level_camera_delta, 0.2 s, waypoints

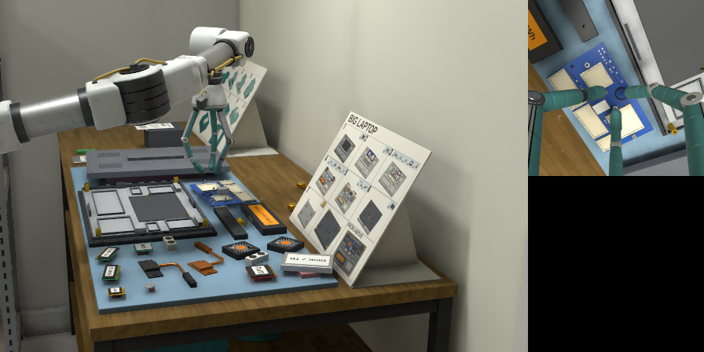R -125 459 1728, -1 100 0, -78 0 62, 27, tips 0 -21 198, 17 9 198, -17 10 198. Base. Camera 553, 0 27 96, 100 -1 0

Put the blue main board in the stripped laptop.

R517511520499499499510t500495501i505503501m496503501
